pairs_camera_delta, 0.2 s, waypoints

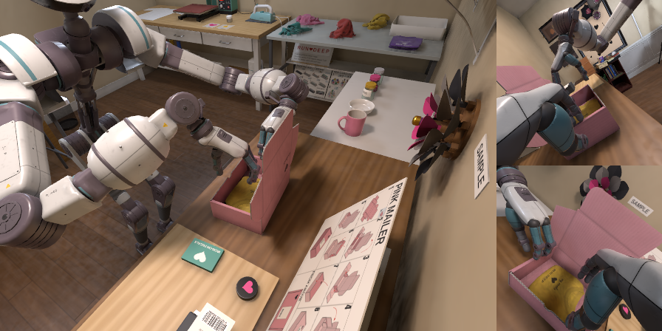R -40 23 818, 5 75 66, 96 14 -23, 80, tips 21 8 153, 30 108 155, 6 109 155. L 71 -44 954, -11 92 38, 45 -29 85, 30, tips 21 -33 153, 30 -84 155, 6 -84 155. Base. Camera 698, -6 -74 -67

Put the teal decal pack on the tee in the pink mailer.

R: position x=-18 y=+29 z=-35 rotation rx=-0.6 ry=-9.3 rz=-9.0 grip=+4 thumb thumb_x=+0 thumb_y=-3 thumb_z=+0 index index_x=+0 index_y=+1 index_z=+0 middle middle_x=+0 middle_y=+2 middle_z=+0 | L: position x=+0 y=+2 z=+1 rotation rx=+0.4 ry=+0.0 rz=+0.0 grip=-1 thumb thumb_x=+0 thumb_y=+0 thumb_z=+0 index index_x=+0 index_y=+0 index_z=-1 middle middle_x=+0 middle_y=+0 middle_z=+0 | base forward=+0 left=+0 turn_left=+0.0
